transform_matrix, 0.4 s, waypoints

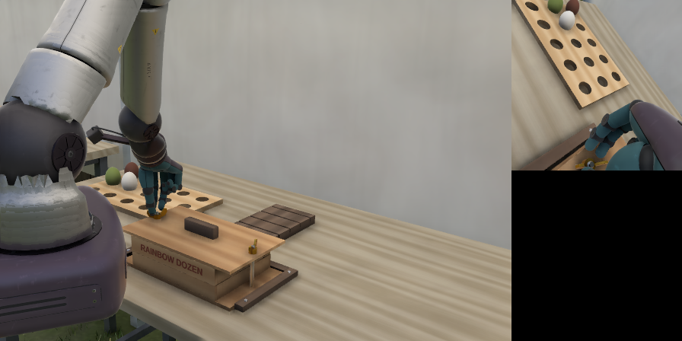R 279 404 104, -1 0 -100, 50 86 0, 17, tips 15 31 124, 23 63 126, 6 63 125, -10 40 66, -21 39 60. Base. Camera 69 -653 515, 37 88 -29, 93 -37 3
matrix: -0.863 0.505 -0.007 0.279 0.505 0.863 -0.001 0.404 0.006 -0.004 -1.000 0.104; gripper: 0.017; thumb: 0.015 0.031 0.124; index: 0.023 0.063 0.126; middle: 0.006 0.063 0.125; ring: -0.010 0.040 0.066; little: -0.021 0.039 0.060
base: 0.000 0.000 0.000

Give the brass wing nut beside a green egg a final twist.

matrix: -0.689 0.725 -0.003 0.279 0.725 0.689 -0.002 0.405 0.001 -0.003 -1.000 0.100; thumb: 0.015 0.031 0.125
base: 0.001 0.000 0.000
